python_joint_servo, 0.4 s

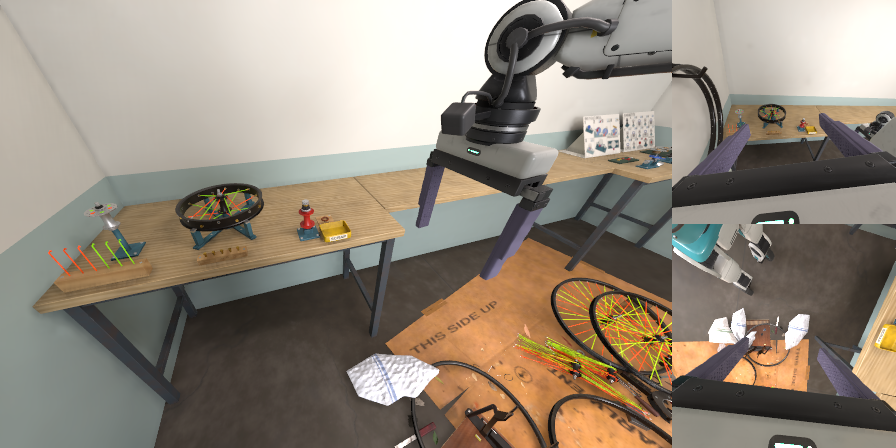R joints 139 30 -125 92 -49 85 -70, 456 -174 1158, 0 0 -100, 90 44 0, 128. L joints 51 143 52 85 -46 113 -126, 71 289 1564, 93 13 -34, 22 -94 26, 128. Torso joints 404. Base. Head 3 34. Camera 156 4 1392, 83 4 -56, 5 -100 0
right.servo_j([2.424, 0.523, -2.184, 1.600, -0.855, 1.480, -1.218])
right.gripper.move(0.128)
left.servo_j([0.898, 2.497, 0.900, 1.484, -0.796, 1.968, -2.207])
left.gripper.move(0.128)
torso.move(0.404)
base.move(0.000, 0.000, 0.000)
head.move(0.049, 0.600)

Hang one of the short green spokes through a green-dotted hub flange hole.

right.servo_j([2.420, 0.517, -2.183, 1.592, -0.855, 1.481, -1.219])
left.servo_j([0.899, 2.498, 0.898, 1.488, -0.801, 1.968, -2.205])
base.move(0.064, 0.004, 0.121)
